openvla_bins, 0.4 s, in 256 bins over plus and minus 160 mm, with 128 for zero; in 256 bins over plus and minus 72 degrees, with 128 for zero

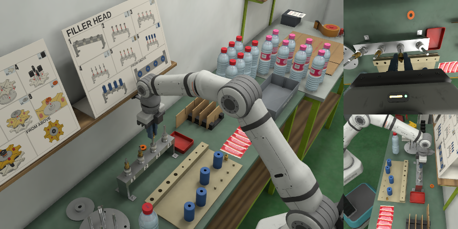R -75 74 1335, 1 78 63, 60 -51 62, 14. Base. Camera 1084, -1 -78 -63

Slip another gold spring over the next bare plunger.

128 147 142 128 128 128 1 128 128 128
